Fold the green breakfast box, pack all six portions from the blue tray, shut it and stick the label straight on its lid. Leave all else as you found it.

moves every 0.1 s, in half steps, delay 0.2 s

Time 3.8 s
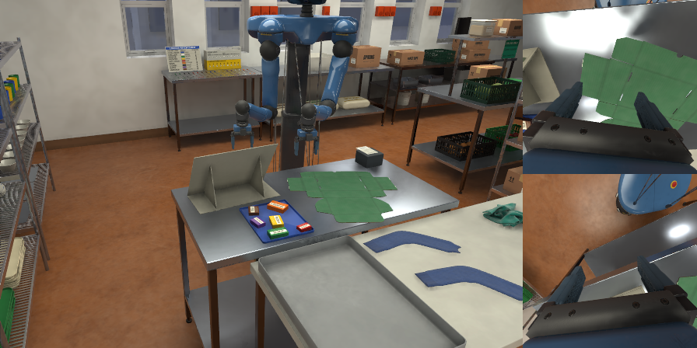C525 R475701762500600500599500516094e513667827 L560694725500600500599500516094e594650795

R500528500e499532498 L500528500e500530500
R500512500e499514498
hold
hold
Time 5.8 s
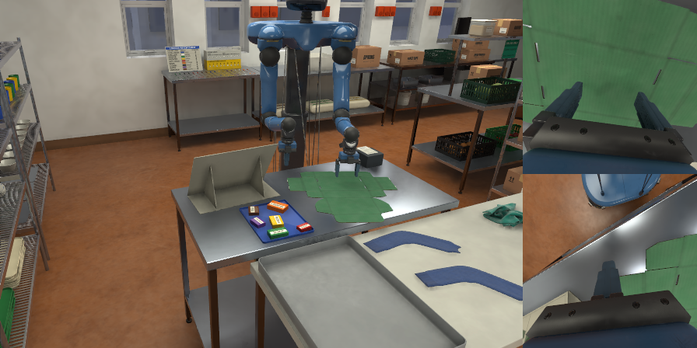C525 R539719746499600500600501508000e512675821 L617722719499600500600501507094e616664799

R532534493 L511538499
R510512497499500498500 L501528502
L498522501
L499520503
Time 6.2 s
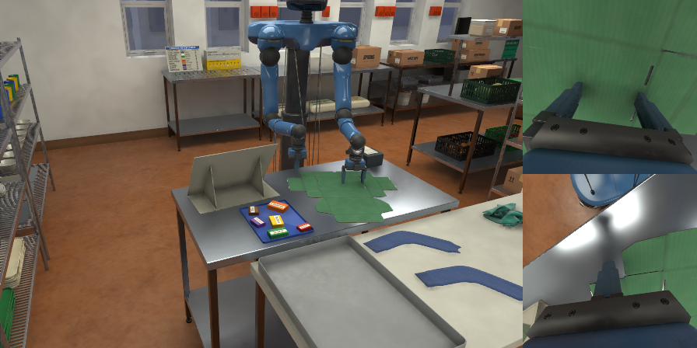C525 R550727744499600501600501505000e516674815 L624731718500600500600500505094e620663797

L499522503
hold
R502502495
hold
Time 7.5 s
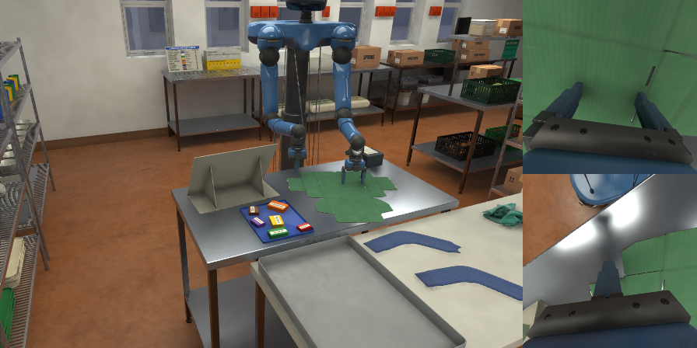C525 R550727744500600500600500506000e516674815 L624731718500600500600500505094e620663797

R511530495
R512516496
R519506497
R528506497
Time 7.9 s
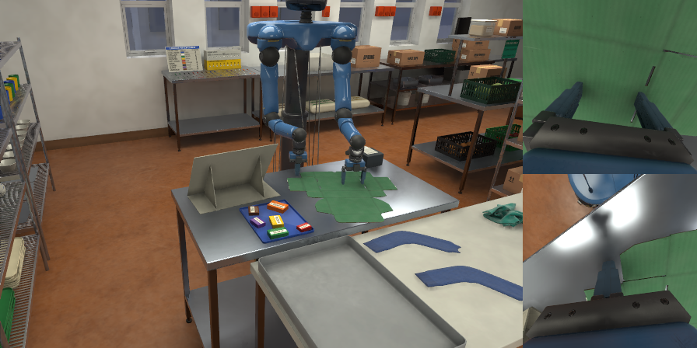C525 R552732743500600500600500506000e516674814 L624731718500600500600500505094e620663797

R523504497
R513502495
R512486496
R514468497
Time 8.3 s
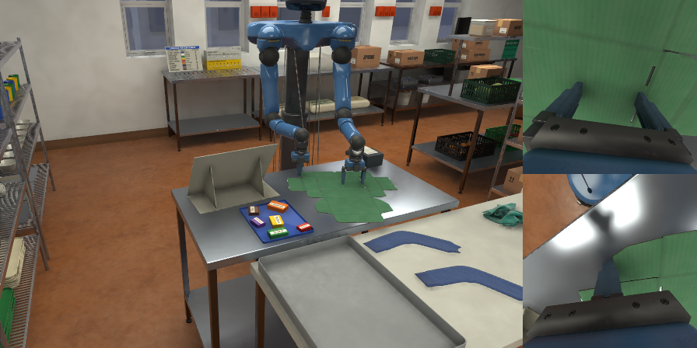C525 R555732743499600500600501506000e517674813 L624731718500600500600500505094e620663797

R523454497
R530450496
R543454496
R555462497
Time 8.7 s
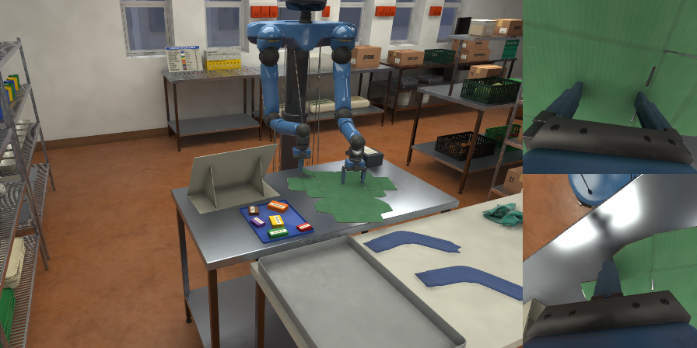C525 R557724744499600500600501506000e518674812 L624731718500600500600500505094e620663797

R571474498
R584492498
R581508497 L499522503
R572520500
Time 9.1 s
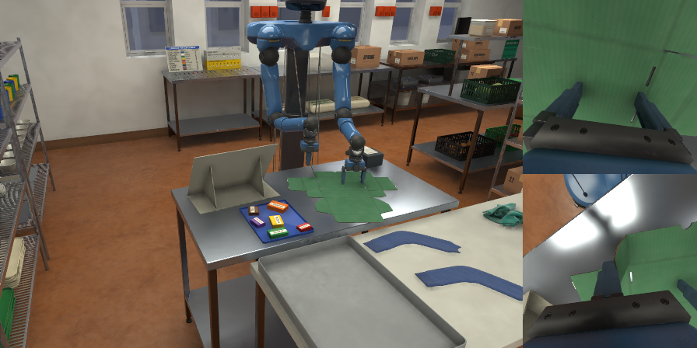C525 R568716744499600500600501506000e522673808 L624731718500600499600500505094e620663797

R556532501
R545540500
R532542497
R523542497
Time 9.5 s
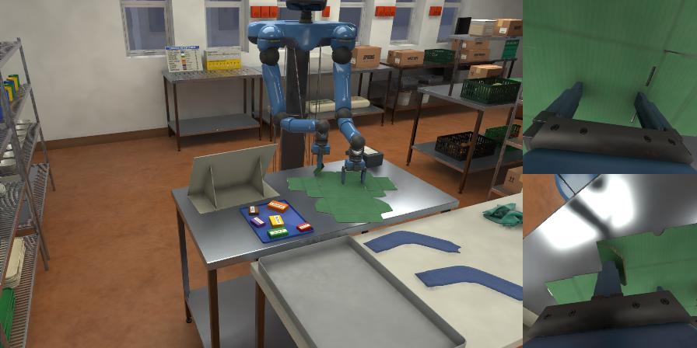C525 R583721745499600500600501506000e529671804 L624731718500600500600500505094e620663797

R514534497
R507522496
R503510496
hold
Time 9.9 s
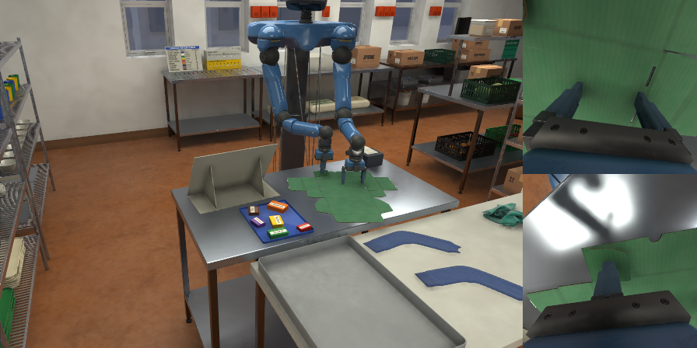C525 R587729745500600500600500506000e532670802 L624731718500600500600500505094e620663797

hold
R495492451500500500500
R487478408497500499500
R468480393493500499500
R447490399488500499500
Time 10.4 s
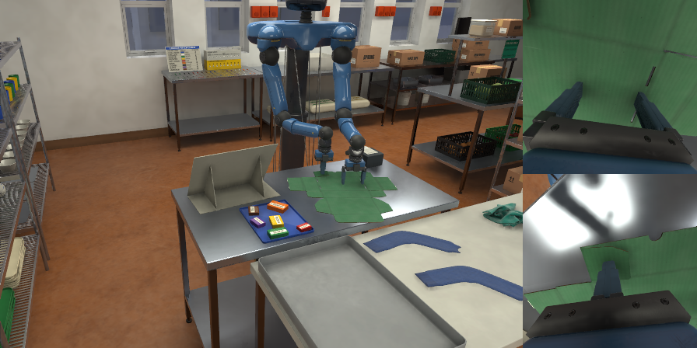C525 R587729742500600500600500506000e533669800 L624731718500600499600500505093e620663797

R432494409484500499500
R426498414482500500500
R424502415480500501500
R423502413479500499500
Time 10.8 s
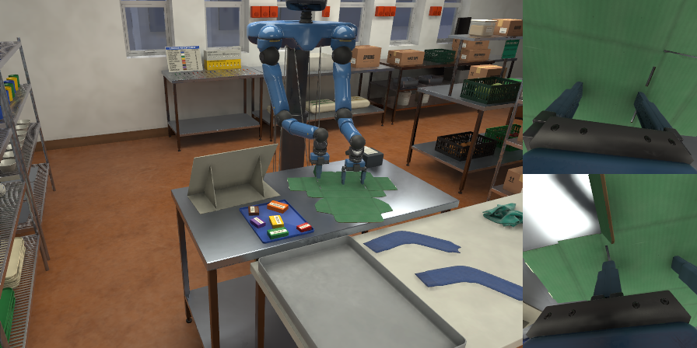C525 R576725720501600491600499506000e532666792 L624731718500600500600500505093e620663797

R425502413479500499500
R432502409482500500500
R459504402487500502500
R488508401494500501500
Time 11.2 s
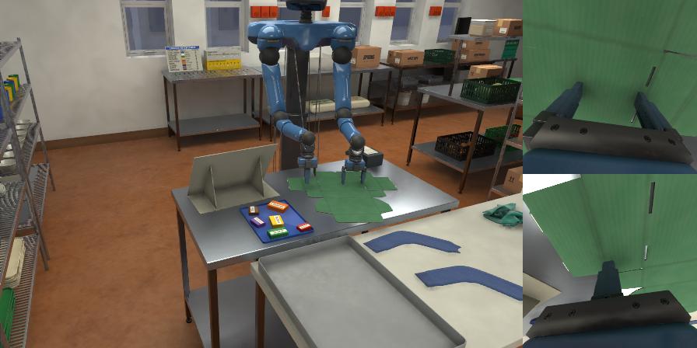C525 R559725702502597477600499506000e527666788 L624731718500600500600500505093e620663797

R505522435
R508534476498500501500
R510530497
R513516498
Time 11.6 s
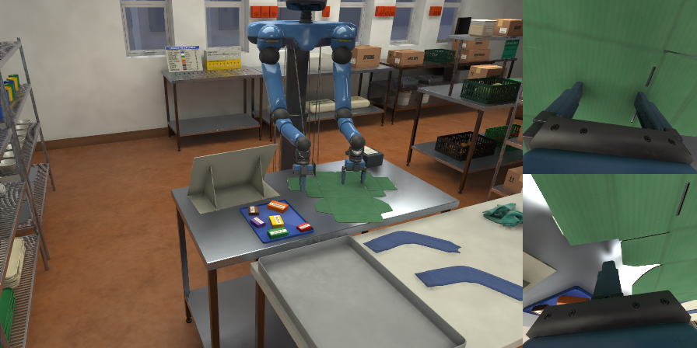C525 R554727683502596471600500506000e528658774 L624731718500600500600500505093e620663797

R521508496
R526506498
R523504497
R514502497
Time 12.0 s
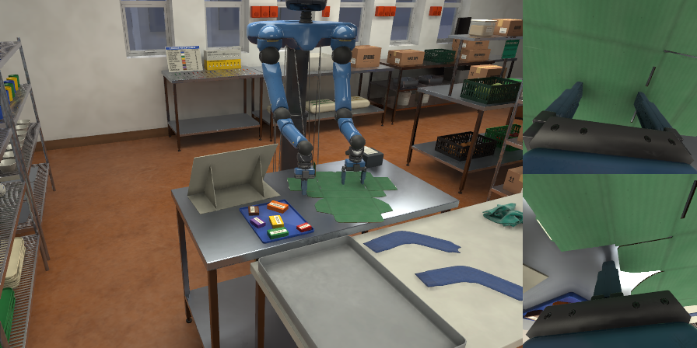C525 R556731683501596471600500506000e529657773 L624731718500600500600500505093e620663797

R512486496
R514468497
R521456498
R530452498
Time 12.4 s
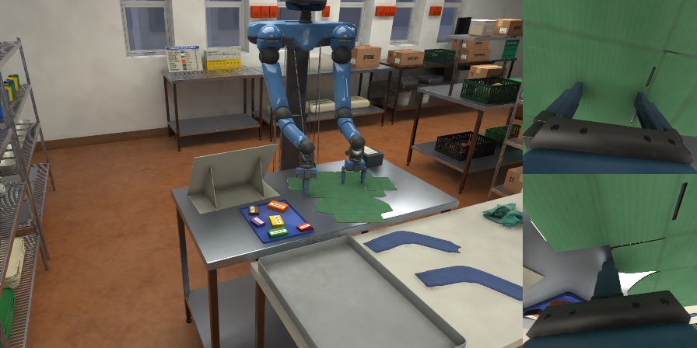C525 R558730684501596471600501506000e530657773 L624731718500600500600500505094e620663797

R542456499
R554464500
R568478502
R581494502
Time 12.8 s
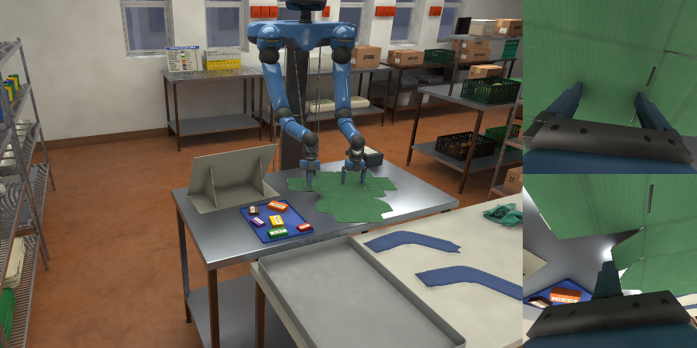C525 R563719684501596470600501506000e532657774 L624731718500600500600500506094e620663797

R580508500
R571520498
R555534499
R547542499
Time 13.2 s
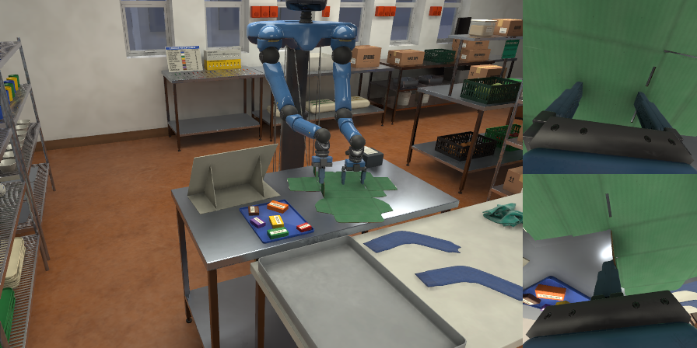C525 R579716685501596471600501506000e540652771 L624731718500600500600500506094e620663797

R535544498
R523542497
R514534497
R507524496
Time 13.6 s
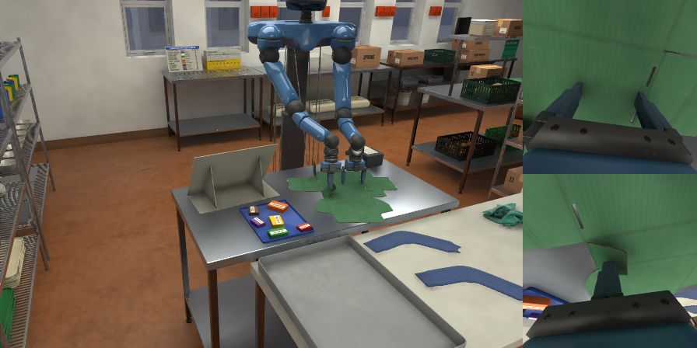C525 R589724685501596471600501506000e548644766 L624731718500600500600500506094e620663797

R503512496
hold
R501504497
hold
